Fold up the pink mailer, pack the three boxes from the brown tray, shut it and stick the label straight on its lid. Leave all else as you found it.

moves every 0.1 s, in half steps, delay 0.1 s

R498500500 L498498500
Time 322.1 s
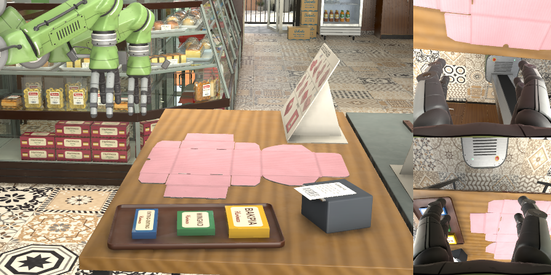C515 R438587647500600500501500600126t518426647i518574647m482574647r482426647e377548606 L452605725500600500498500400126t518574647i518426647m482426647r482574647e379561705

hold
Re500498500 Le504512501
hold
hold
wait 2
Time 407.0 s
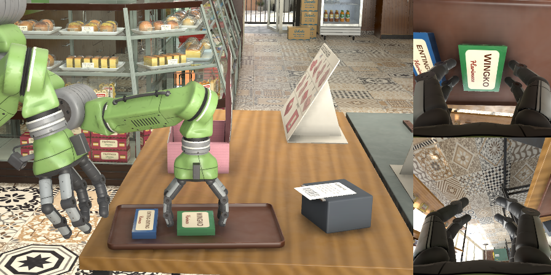C515 R449601498533594491528500596048t518469647i518532646m482532646r482469647e367580530 L494636582500600500600500503095t519555647i518445647m482445647r482555647e423581613

hold
hold
hold
hold
Lt500495500i500504500m500504500r500497500
hold
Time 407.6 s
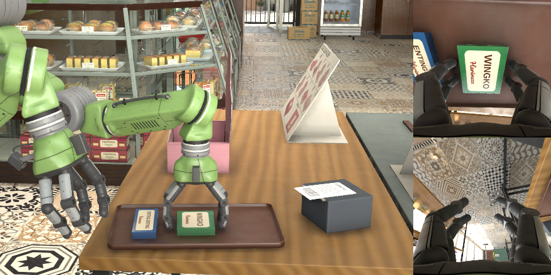C515 R449601498533594491528500596048t518469647i518532646m482532646r482469647e367580530 L494636582500600500600500503093t519555647i518445647m482446647r482555647e423582613

Li500504500
Lt500498500i500504500m500504500r500497500
Li500504500m500504500r500497500
Lt500498500i500504500m500504500r500497500
Lt500498500i500504500m500504500r500496500
Lt500497500i500504500m500504500
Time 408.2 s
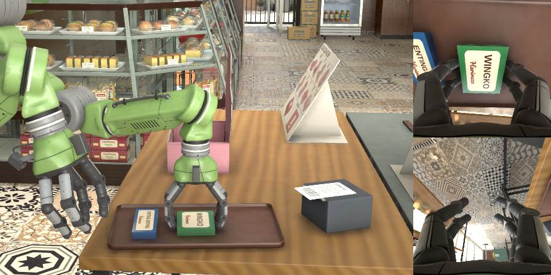C515 R449601498533594491528500596048t518469647i518532646m482532646r482469647e367581530 L494636582500600500600500503080t519549647i518453647m482453647r482549647e423582613

Lt500497500i500504500m500504500r500496500
Lt500497500i500505500m500504500r500496500
Lt500501500i500500499m500500499r500501500
Lt500496500i500507500m500507500r500494500
Lt500491500i500514499m500514499r500487499
Lt500487499i500518498m500519498r500481498
Lm500517498
hold
hold
Lr500483499
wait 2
L498496501
hold
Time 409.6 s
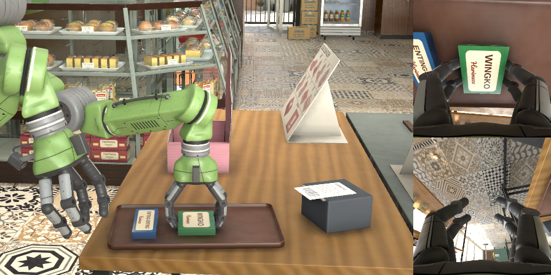C515 R449601498533594491528500596048t518469647i518532646m482532646r482469647e367581530 L494636582500600500600500503074t519546647i518456646m482456646r482546647e423582613

hold
hold
L497464505500498500500
L498428513500494500500
L497410540500482500500
L497414570500470500500
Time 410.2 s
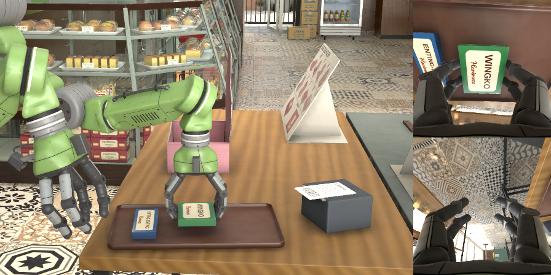C515 R449601498533594491528500596048t518469647i518532646m482532646r482469647e367581530 L493626584500600500600500506074t519546647i518456646m482456646r482546647e423578614

L498422594500462500500
L499436604501460502500
L498458615501458502500
L498478621501456502500
L499490623501456502500
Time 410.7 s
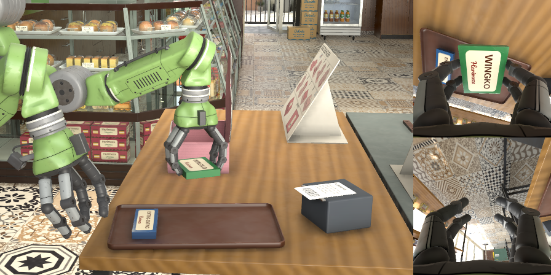C515 R449601498533594491528500596048t518469647i518532646m482532646r482469647e367581530 L493611610501600500591500540074t519546647i518456646m482456646r482546647e420571626

L498496621500458500500
Re502502499 L498498621502460499500e494482543
L498498621502458499500
L498496621502458499500
L497500620502458499500
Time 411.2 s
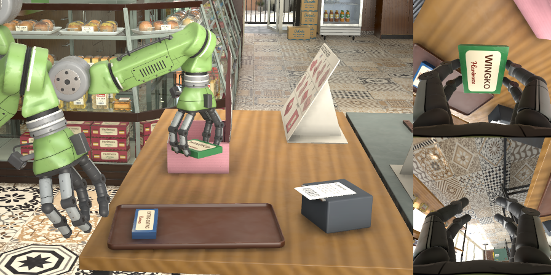C515 R449601498533594491528500596048t518469647i518532646m482532646r482469647e368581530 L494610642500600499569500572074t519546647i518456646m482456646r482546647e419567637

L498498620502458499500
L498498620502460499500
L498496621500460500500
L498496621500458500500
L497496620502458499500
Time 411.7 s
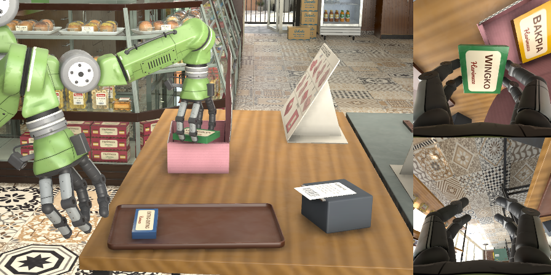C515 R449601498533594491528500596048t518469647i518532646m482532646r482469647e368581530 L494610675500600499537501593074t519546647i518456646m482456646r482546647e423564651

L499496619502458499500
Re498492501 L499496619502460499500e516490535
L499496611504462499500e524486562
L497496570502476499500e516490539
L499496523e506496513
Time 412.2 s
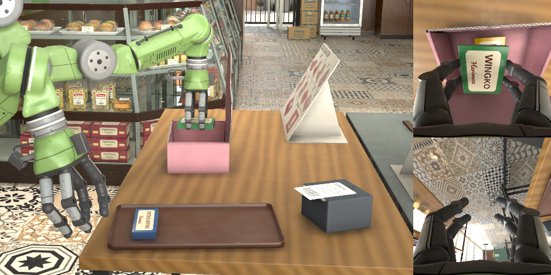C515 R449601498533594490528500596048t518469647i518532646m482532646r482469647e367580530 L493610705499600499502501600074t519546647i518456646m482456646r482546647e429560666

L499496498e499500498
hold
L499496496502500499500
hold
L499502498
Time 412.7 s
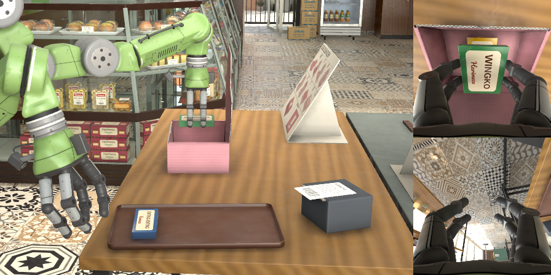C515 R449601498533594491528500596048t518469647i518532646m482532646r482469647e367580530 L494610706500600500501500600074t519546647i518456646m482456646r482546647e429560665

L504528499
L510556497
L510572497
L504572499
L499562498499498498500
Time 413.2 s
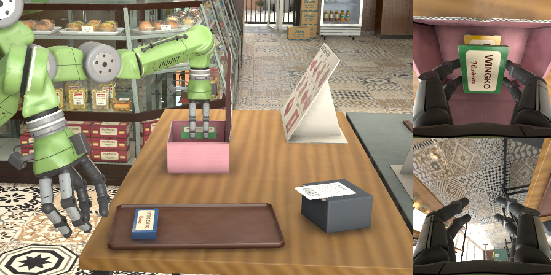C515 R449601498533594490528500596048t518469647i518532646m482532646r482469647e367580530 L496622706499600500501500600074t519546647i518456646m482456646r482546647e430565665

L498542499
L498518499
hold
hold
hold
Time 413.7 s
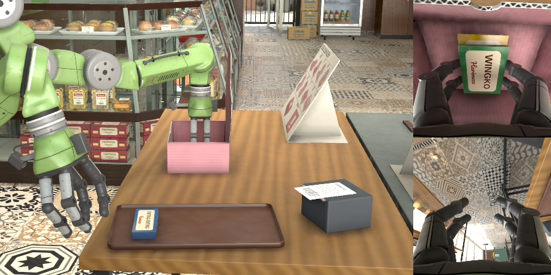C515 R449601498533594490528500596048t518469647i518532646m482532646r482469647e367580530 L496630706500600500500500600074t519546647i518456646m482456646r482546647e430568665

L498498499
hold
L497498497
hold
hold
hold
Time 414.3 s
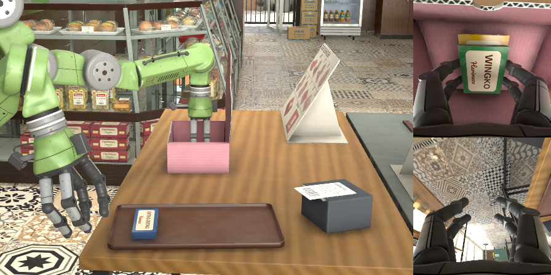C515 R449601498533594490528500596048t518469647i518532646m482532646r482469647e367580530 L496631706500600500500500600075t519547647i518456647m482456647r482547647e430568665

Lt500495500i500508500m500508500r500491500
Lt500501500i500500501m500500501r500500501
Li500499500m500499500r500501500
Lt500501500i500499500m500499500r500501500
Lt500502500i500498500m500498500r500502500
Lt500503500i500498500m500498500r500502500
Li500498500m500498500r500503500
Lt500501500i500497500m500497500r500501500
hold
L498496499t500499500
L496480499
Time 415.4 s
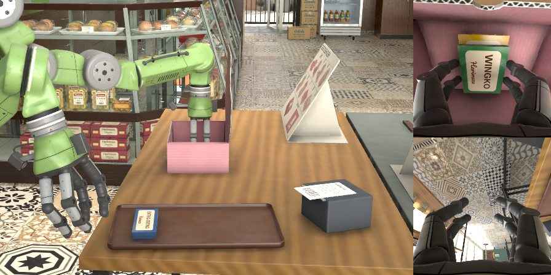C515 R449601498533594490528500596048t518469647i518532646m482532646r482469647e367580530 L496630706500600500500500600084t519550647i518451647m482451647r482551647e430568665

L494452500
L491424492500502500500
L489410482500506500500
L483424455500516500500
L478454417500528500500
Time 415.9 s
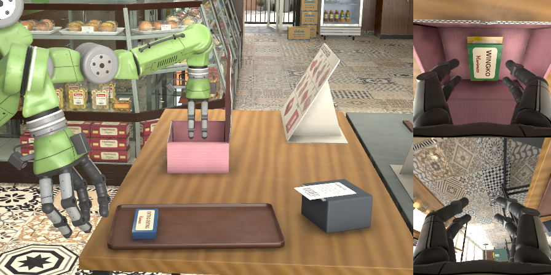C515 R449601498533594490528500596048t518469647i518532646m482532646r482469647e367580530 L494613702501600500505500600084t519550647i518450647m482450647r482551647e427563662

L474482391501536502500
L472494383499540502500
L471500381499540502500
L471500381498540501500
L471500381498540501500
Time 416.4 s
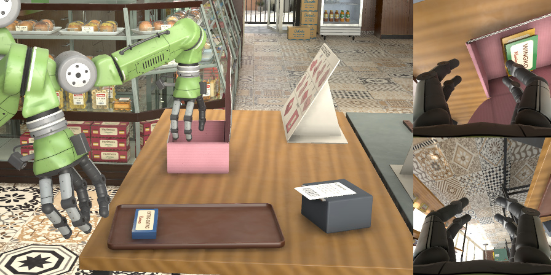C515 R449601498533594490528500596048t518469647i518532646m482532646r482469647e367580530 L487611672501600501539499592084t519550647i518450647m482450647r482551647e416568646

L471500381499540502500e461514453
L471500381499542502500e467514458
L471500381499542502500
L471500381498540501500
L472502383498540501500
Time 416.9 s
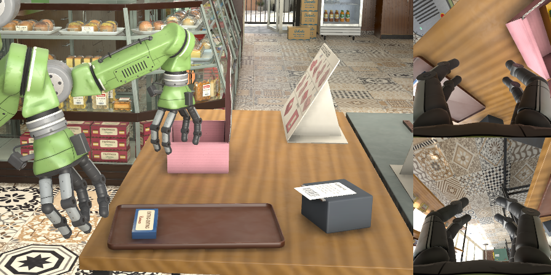C515 R449601498533594490528500596048t518469647i518532646m482532646r482469647e367580530 L480611641501600501569499572084t519550647i518450647m482450647r482551647e406571635

L472502383496540501500
L471500381497540503500
L471500381499542502500
L471500381498542501500
L472508383498542501500
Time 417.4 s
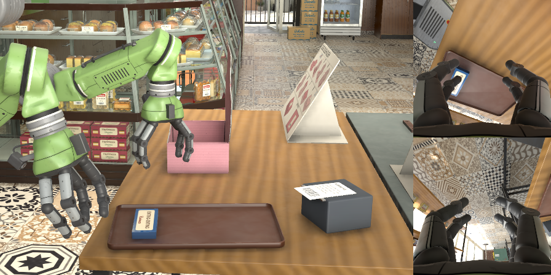C515 R449601498533594490528500596048t518469647i518532646m482532646r482469647e367580530 L473611611500600501591499542084t519550647i518450647m482450647r482551647e401571627

L472518383498542501500
L473532387498544501500
L474546391498546501500
L480542416498538501500
Re502498499 L488522460e504524486
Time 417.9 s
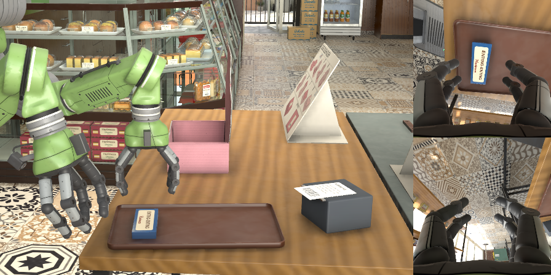C515 R449601498533594491528500596048t518469647i518532646m482532646r482469647e367580530 L467620583500600501600500505084t519550647i518450647m482450647r482551647e402576619

L495504491
hold
hold
hold
hold
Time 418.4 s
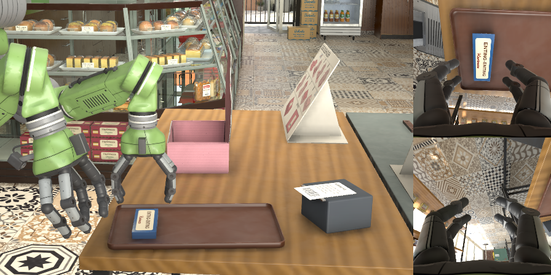C515 R449601498533594491528500596048t518469647i518532646m482532646r482469647e367580530 L466621581500600500600500503084t519550647i518450647m482450647r482551647e402577619

L501500502
hold
L499500502
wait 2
L498522501500502500500t500495500i500505500m500505500r500495500
L500546500i500510500m500510500r500490500
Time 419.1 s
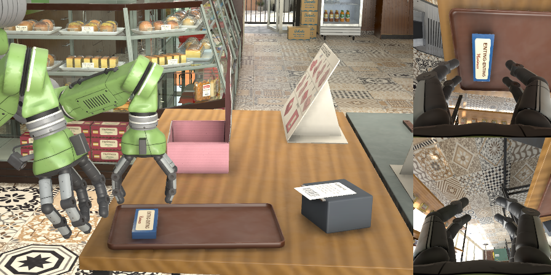C515 R449601498533594491528500596048t518469647i518532646m482532646r482469647e367580530 L466621582500600500600500503084t519550647i518450647m482450647r482550647e402579619

L501556502i500504500
L501550502t500498500i500504500m500504500r500496500
L498540501i500503500m500502500r500497500
L498532501t500499500
L498518501t500496500
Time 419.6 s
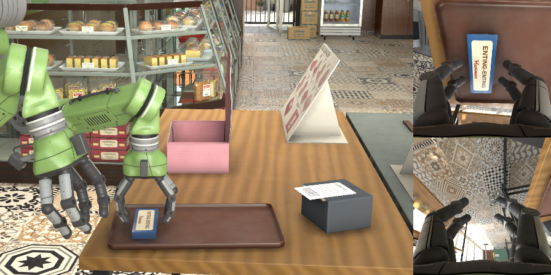C515 R449601498533594491528500596048t518469647i518532646m482532646r482469647e367580530 L467634581500600500600500502071t519545647i518458647m482459647r482541647e401585619

Li500505499m500506499r500495499
Lt500488499i500517497m500518497r500483497
Lt500498500i500502500m500502500r500498500
Lt500499500i500500501m500500501r500500501
Lt500497500i500498501m500497501r500501501
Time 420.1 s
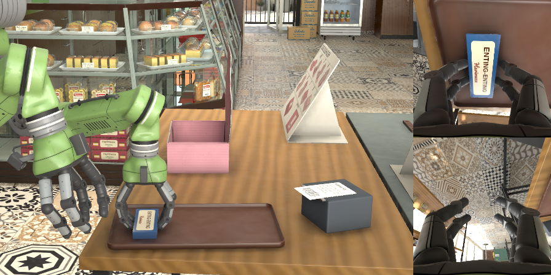C515 R449601498533594491528500596048t518469647i518532646m482532646r482469647e367580530 L467636581500600500600500502054t519537646i518467646m482467646r482533646e401585619

Lt500495500i500500501r500499500
Li500501500r500499500
Lt500495500
Lt500495500r500501500
Lt500495500i500499500
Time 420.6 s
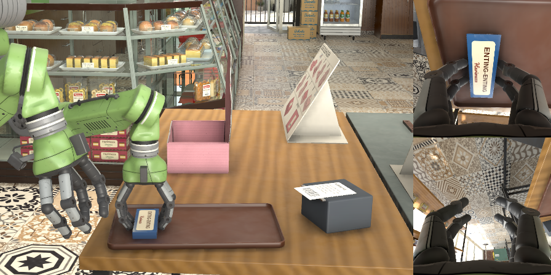C515 R449601498533594491528500596048t518469647i518532646m482532646r482469647e367580530 L467636581500600500600500502050t519532647i518466647m482465647r482534647e401585619

Lt500499500
Lt500497499i500508499m500507499r500493499
Lt500493498i500515497m500514497r500486497
Lt500488497i500519496m500518496r500481496
Li500516496m500515497r500485497
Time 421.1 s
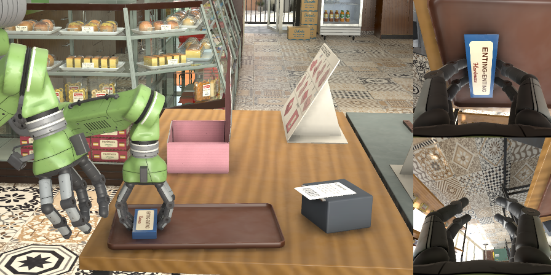C515 R449601498533594491528500596048t518469647i518532646m482532646r482469647e367580530 L467636581500600500600500502045t519530646i518468646m482469646r482530646e401585619

Lm500514497r500486497
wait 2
L499466504
L500434513500496500500
L506418534500484500500
L511418559500472500500
